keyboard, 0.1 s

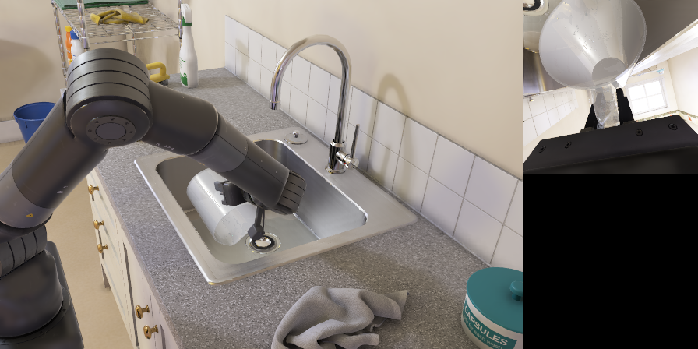R -61 600 974, -53 40 75, -81 0 -58, 22. Camera 830, 2 51 86, 100 -3 0

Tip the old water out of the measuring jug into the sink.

> f2 w4 k2 q1 l2 x21
